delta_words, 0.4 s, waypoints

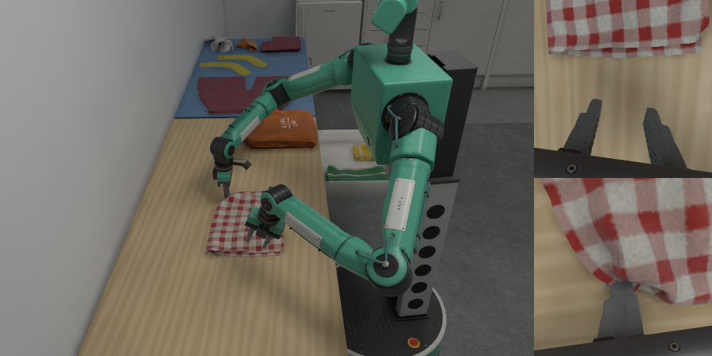R -188 1087 1482, 0 100 -1, -3 -1 -100, 0. L -59 992 1100, -30 93 21, 91 35 -21, 43. Base. Camera 1896, -2 57 82, 100 3 0

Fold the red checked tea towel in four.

R down 4 L right 0 tipaway 0
